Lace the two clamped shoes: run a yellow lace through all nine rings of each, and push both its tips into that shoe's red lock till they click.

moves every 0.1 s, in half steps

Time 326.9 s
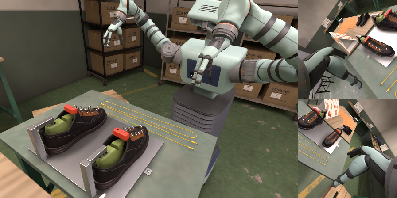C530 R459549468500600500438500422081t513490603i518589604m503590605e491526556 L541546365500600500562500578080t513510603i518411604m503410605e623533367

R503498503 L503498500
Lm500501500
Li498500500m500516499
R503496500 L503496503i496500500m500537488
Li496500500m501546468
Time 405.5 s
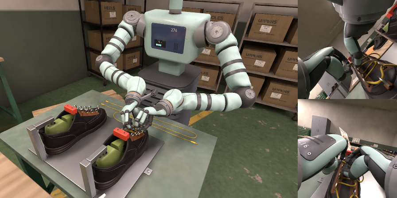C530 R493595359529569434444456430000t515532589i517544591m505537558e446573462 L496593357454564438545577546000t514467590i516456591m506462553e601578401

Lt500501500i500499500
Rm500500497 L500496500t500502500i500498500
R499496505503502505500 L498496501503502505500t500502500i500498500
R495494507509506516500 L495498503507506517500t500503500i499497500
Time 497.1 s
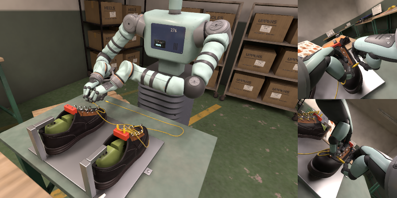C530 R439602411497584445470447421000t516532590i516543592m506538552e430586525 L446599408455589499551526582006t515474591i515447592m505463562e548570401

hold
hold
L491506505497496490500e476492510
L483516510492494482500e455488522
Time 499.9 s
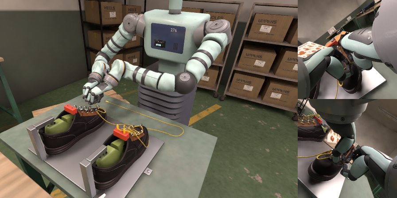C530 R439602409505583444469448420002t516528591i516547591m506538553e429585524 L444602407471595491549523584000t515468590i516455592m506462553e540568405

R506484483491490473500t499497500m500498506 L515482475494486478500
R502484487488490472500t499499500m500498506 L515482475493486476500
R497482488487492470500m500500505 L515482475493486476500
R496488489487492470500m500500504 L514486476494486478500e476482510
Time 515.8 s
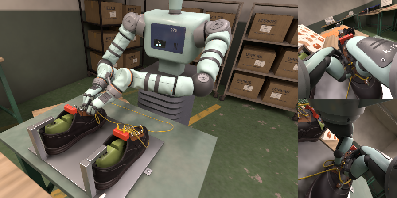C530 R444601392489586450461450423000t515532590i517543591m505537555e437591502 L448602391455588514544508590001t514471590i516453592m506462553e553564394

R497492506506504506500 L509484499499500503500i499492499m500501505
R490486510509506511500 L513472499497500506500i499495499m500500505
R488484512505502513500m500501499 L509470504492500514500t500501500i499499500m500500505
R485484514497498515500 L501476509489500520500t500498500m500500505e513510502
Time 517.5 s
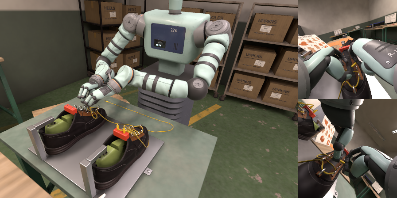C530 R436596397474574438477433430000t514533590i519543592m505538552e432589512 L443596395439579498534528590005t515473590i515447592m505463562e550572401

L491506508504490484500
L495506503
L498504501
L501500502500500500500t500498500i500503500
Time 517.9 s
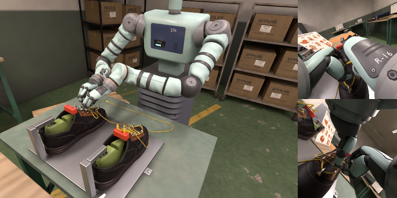C530 R436596397474574438477433430000t515533590i516544592m505538552e432589512 L441598396447585497531523592005t515473590i515447592m505463562e545571404

L501496502t500496500i501505500
Li500500499
L501496502t500497500i500499499
Lt500497501
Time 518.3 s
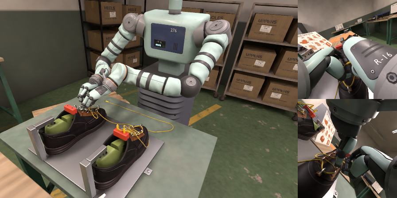C530 R436596397474574438477433430000t515533590i516544592m505538552e432589512 L441598397447585497531522592001t515470590i515448591m505463563e545571404

Lt500497500
Lt500497500
Lt500497500
Lt500497500
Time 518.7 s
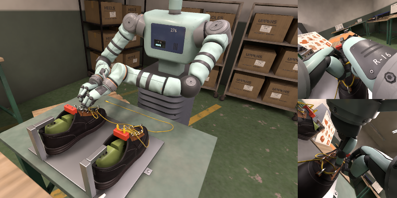C530 R436596397474574438477433430000t515533590i516544592m505538552e432589512 L441598397447585497531522592000t515466591i515448591m505463563e545571404

Lt500497500
Lt500499498i500503499m500500499
Lt501495496i501508497m500500497
Lt501491493i502511494
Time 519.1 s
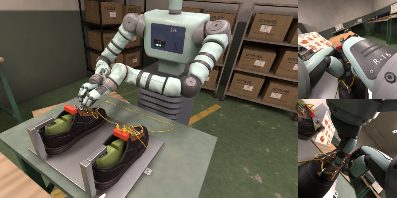C530 R436596397474574438477433430000t515533590i516544592m505538552e432589512 L441598397447585497531522592000t515464589i515450591m506463561e545571404

Lt501490494i502511495m500500497
Li502510495m500500497
Lt502492496i502509496m500500498
Lt501499498i501505498m500500501
Lt500507500i499499500m500500504
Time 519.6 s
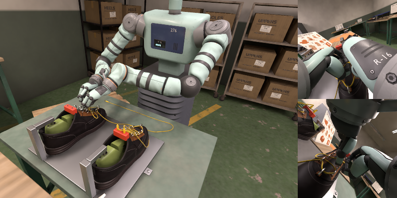C530 R436596397474574438477433430000t515533590i516544592m505538552e432589512 L441598397447585497531522592000t515464589i516451591m506463558e545571404

Lt500510502i499497501m500500504
Lt499509502m500500502
Lt500505501i500498501m500500501
hold
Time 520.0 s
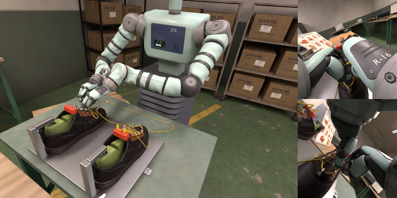C530 R436596397474574438477433430000t515533590i516544592m505538552e432589512 L441598397447585497531522592005t515474591i515448592m506463562e545571404

hold
hold
hold
hold
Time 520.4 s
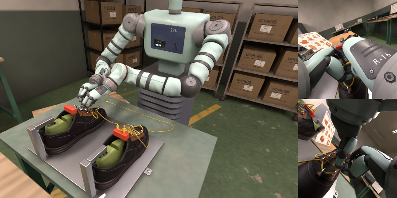C530 R436596397474574438477433430000t515533591i516544592m505538552e432589512 L441598397447585497531522592006t515474591i515447592m506463562e545571404

hold
L507492500
Rt501507496 L514482501e508494491
L523478500e514496487
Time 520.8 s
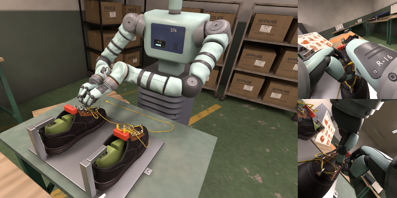C530 R436596397474574438477433430000t515533591i516544592m505538552e432589512 L442597397447585497531522592006t515474591i515447592m506463562e546571403

L530482499e521502488
L527488498e518504492
L513492499e507500496
L505496501
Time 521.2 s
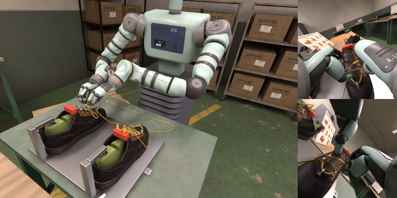C530 R436596397474574438477433430000t515533591i516544592m505538552e432588512 L447594396447585497531523592006t515474591i515447592m506463562e549571401

hold
hold
hold
L492500498
L482504497
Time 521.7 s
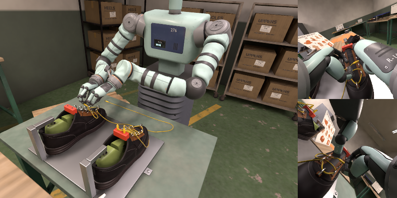C530 R436596397474574438477433430000t515533591i516544592m505538552e432589512 L446594396447585497531522592006t515474591i515447592m506463562e549571401

L477508497
L480508498
L487506498
L493506500
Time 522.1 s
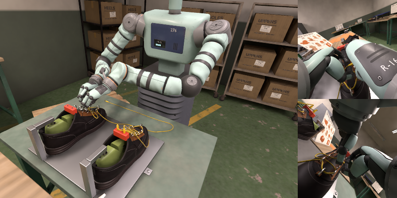C530 R436596397474574438477433430000t515533591i516544592m505538552e432589512 L441597395448585497531522592006t515474591i515447592m506463562e545570403

hold
Lt500496500i500503500
L503498501t500494500i501506500
L501498502
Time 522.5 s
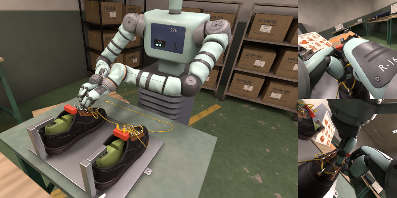C530 R436596397474574438477433430000t515533591i516544592m505538552e432589512 L441598395447585497531522592002t515471591i515450592m506463562e545570403

Li501506500
Lt500498500i500506499
Lt500500499i500503498
Lt501495496i501506495m500500498
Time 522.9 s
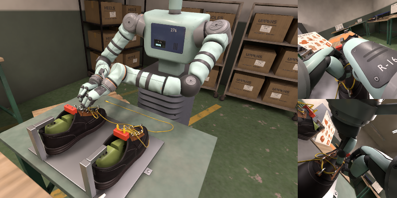C530 R436596397474574438477433430000t515532591i516544592m505538552e432588512 L440598395447585497531522592000t515469591i515454593m506463562e544570403

Lt501490493i502509492m500500497
Lt501490494i502509494
Rt500505498i501494497 Lt502489495i502510495m500500497
Rt500502499i500498499 L501496502i501510495
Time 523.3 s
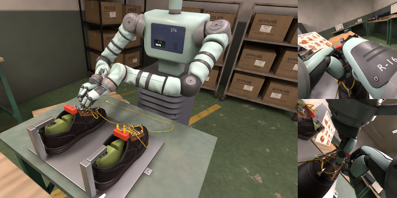C530 R436596397474574438477433430000t515533591i516544592m505538552e432588512 L440598395447585497531522592000t515468589i516455590m506463559e544570403

R501496502t500499500i500501500 Li502511494m500500497
Rt500498500
R503498501499500498500i500502500 L503494501499500498500
R507498500492500493500t501497500i500503500e506506503 L508494498491500492500t502488493i502511493m500500498
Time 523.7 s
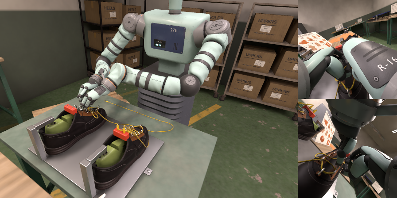C530 R436596397475574438477433430000t515531591i516545592m505538552e432589512 L440598395448585497531523592000t515468590i516456591m506463556e544570403

R511498498485500486500t500494500i499508500m500500502 L512494497482502485500
R507494500485496479500t500496500m500500505 L514492496480502482500e493486495
R501492506489490474500m500498506 L516492495479502480500m500499498e490484494
R496492509491486473500m500499506 L516496495479504480500
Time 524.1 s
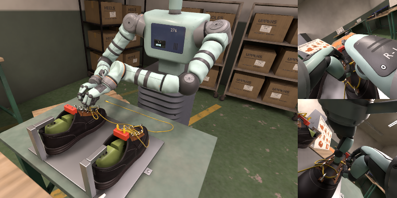C530 R438595397488570430468430436006t515527591i515552592m505537557e433589515 L443597394459590484536531588000t515468590i516456591m506463554e542568403

R494496510490486476500m500500505 L514496496479504480500
R491504512490486476500 L509502499477502481500
R489510513490484476500i500499499 L504508500477502481500
R490514510494482482500m500500501 L501510502484502484500
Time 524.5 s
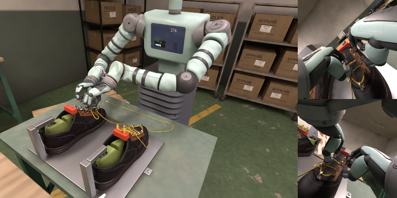C530 R436596399507566425463432437006t515526591i515553592m505537561e431587520 L445598393471591472543539582000t515468590i516456591m506462553e540567404

R494516506500482488500 L499510503491500492500
R498508501 L501504502495500496500
hold
hold
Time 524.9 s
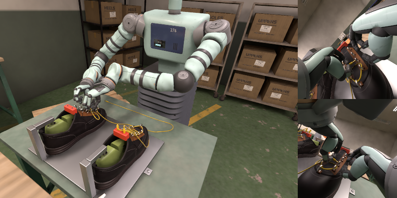C530 R435599400519564426464434434006t515526591i515552591m505536562e427584521 L445600393477591466546541579000t515468590i516456591m506462553e538567405

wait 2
L503498501
hold
R503498501
hold
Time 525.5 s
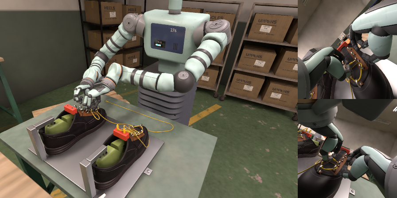C530 R435599400519565426464434434006t515526591i515552591m505536562e427584521 L445600393477591466546541579000t515468590i516456591m506462553e538567405

R505500497497498499500 L499498503498498504500
R506502494 L497500502494498506500
R505504493498500501500 L491500505496498505500
R507504492497502502500 L489500509
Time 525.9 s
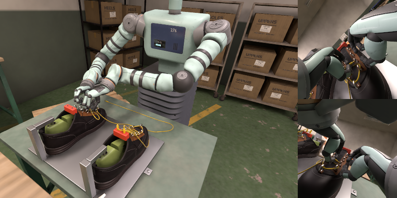C530 R436600399520564425464434434006t515526591i515552591m505536562e429586520 L444601393475590463544544578000t515468590i516456591m506462553e537567407

R507504492 L487498510e482490508
R506502494 L487498510
R504502495
R502500496t499502500i500497500 L501498502
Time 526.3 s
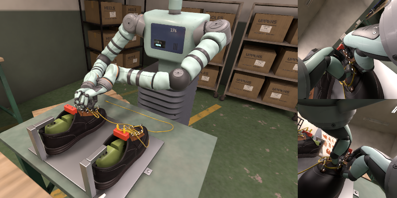C530 R436601397519563424464433435006t515526591i515552591m505536562e431588519 L441601395475590463543544578000t515468590i516456591m506462553e534566408

R503498498t500504500i501495500
R503498498t500504500 L503496501
Rt500503500i501495500
Rt499503500i500495500
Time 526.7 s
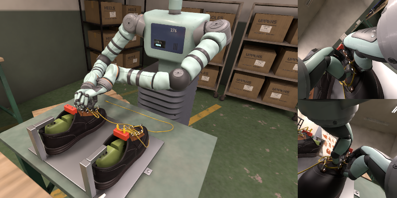C530 R436602397519563424464433435000t515530591i516547592m505536562e431588518 L441601395475590463543544578000t515468590i516456591m506462553e534566408

Rt500498500i500495500
Rt500500499i500500499
Rt501503498i501498498m500500499
Rt501506497i501497497m500500497
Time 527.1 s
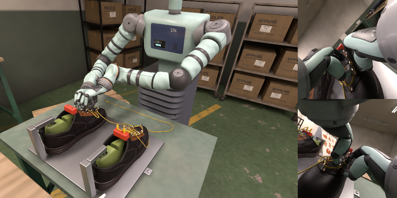C530 R436602397519563424464433435000t515530590i516545591m505536562e431588518 L441601395475590463543544578000t515468590i516456591m506462553e534566408

hold
Rt500505498i500494497m500500497
Ri501494497m500500497 Lt501489494i502511494
hold
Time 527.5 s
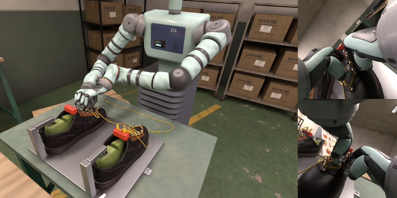C530 R436602397519563424464433435000t515532589i516544591m505537558e431588518 L441601395475590463543544578000t515468590i516456591m506462553e534566408

Ri501493496m500500497 Li502510494m500500501
R501498502t500505498 L501498502t501494496i501504496m500501503
Rm500500498 Lt500502499i499496499m500500506
Rt501505498m500500498 Lt500505500i499492500m500501508
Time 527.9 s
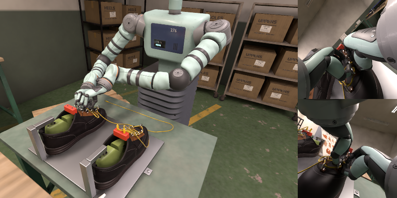C530 R436602397519563424464433435000t515532590i516544592m506537555e432588518 L440601395475589463543544578000t515469590i516455591m506463556e534566409

Lt499506501i498492501
hold
R499496503t501506497m500501499 L504490502t500503501i500498500m499500502
R492496507502500503500 L507478505502502503500
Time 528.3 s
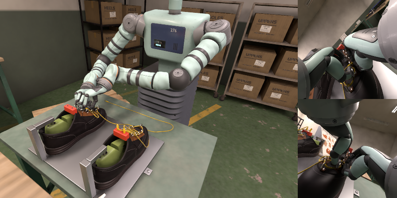C530 R436602397519563424464433435000t515532590i516543591m506537554e431588518 L440601395475590463543544578006t514474591i515447592m506464562e534566408

R486496513504500507500 L508472509506504506500
R485496514506500510500 L502474511512504509500t500499500
R485492514510502513500 L494482510518506511500
R484488512513504518500 L487490510521508513500
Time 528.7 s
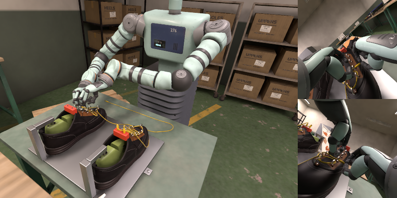C530 R433602399515566427468433433000t515532590i516543591m506538553e427584520 L440596397469590470543541580006t515474591i515447592m505464563e536566406

R482488513515504521500 L483494507522510515500
R484488512515504521500e462456499 L483498507520510514500e503490489
R490490510512502516500 L486498508516506512500e500490493
R497492506505500509500
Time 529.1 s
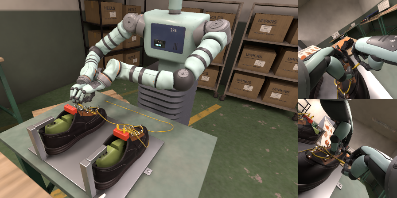C530 R428600402501576435476437426000t515532590i516543591m506538553e419575520 L436596400458590488545532583006t515474591i515447592m505464563e537565404

hold
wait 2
L503498501
hold
hold
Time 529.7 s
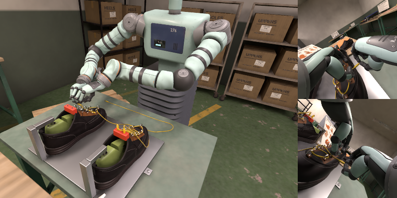C530 R428600402500576435477437426000t515532590i516543591m506538553e419575521 L435596400458590489545532583006t515474591i515447592m505464563e537565404

L494508506
L484520509
L486520508
L492516502
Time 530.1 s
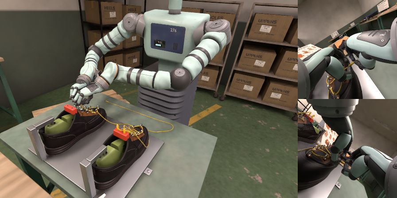C530 R427600402500576435477437426000t515532590i516543591m506538553e419575520 L432601401458590489545532583006t515474591i515447592m505464563e535565407

hold
Lt500498500i500503500
L501496502t500496500i500505500
Li500505500
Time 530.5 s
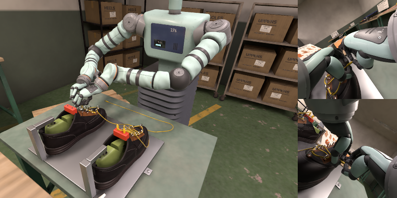C530 R428600402500576435477437426000t515532590i516543591m506538553e419575520 L432601401458590489545532583003t515472591i515449592m505464563e534565408

Lt500497500i501505500
Lt500497500i501505500
Lt500502499i501505499
Lt500499498i500502498
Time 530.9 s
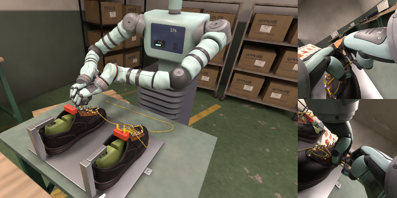C530 R428600402500576435477437426000t515532590i516543591m506538553e419575520 L432601401458590489545532583000t515471591i516455592m505464563e534565408

Lt501493496i501506496m500500498
Lt502488494i502509494m501500497
Li502510494
Lt501489494i502511493m500500497
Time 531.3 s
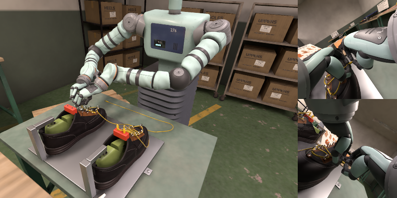C530 R428600402500576435477437426000t515532590i516543591m506538553e419575520 L432601401458590489545532583000t515469590i516456591m506464560e534565408

Lm500500497
Li502510494
Lm500500497
Rt500504498i501495497
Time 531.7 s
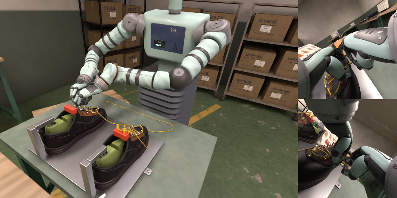C530 R428600402500576435477437426000t515532590i516543591m506538553e419575521 L432601401458590489545532583000t515468589i516456591m506464556e534565408

R500496500t500501499i500499499 L501498502
Rt500499500i500501500 Lt501489494m500500498
Rt500499500i500502500 L501496502
Rt500498500i500503500 L504492500
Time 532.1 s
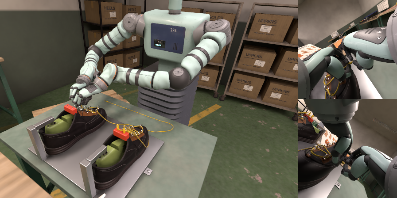C530 R427600402500576435477437426000t515530590i516545591m506538553e419575520 L431601401458590489545532583000t515468589i516456591m506464554e534565408

Rt500497500i499503500 L511476496503502501500i502511493m500499499
R503494501t500494500i499507500m500500502 L521462488505502504500
R506484499501504502500m500500505 L538460471507500505500e540494461
R508474498502506503500t500499500m500499506 L557468455510500506500e559494450
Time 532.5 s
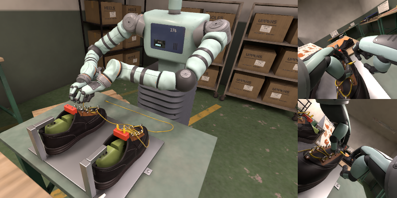C530 R427599402499576435476437426006t515526590i515550591m506537555e419574520 L436595398456589492545530584000t514468589i516456591m505463553e539564403

R509466495503506505500m500499506 L568482446511502507500e575500450
R510464494503508505500m500500504 L575496442510502506500e582502454
R517468490501510506500m500500503 L575506442510500506500e584502461
R523474484501510506500 L573518443511500507500e582502471
